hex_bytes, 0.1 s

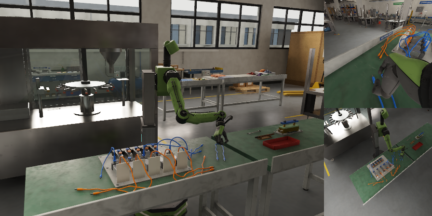R 448 682 1698, 37 87 -33, -71 4 -70, 9, tips 17 30 106, 18 64 108, 6 43 74, -10 40 66. Base. Camera 1629, 0 24 97, 100 -1 0

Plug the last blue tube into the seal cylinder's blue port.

7C684685A78A7F78B9E85800800800800800800800800800800800800800800800
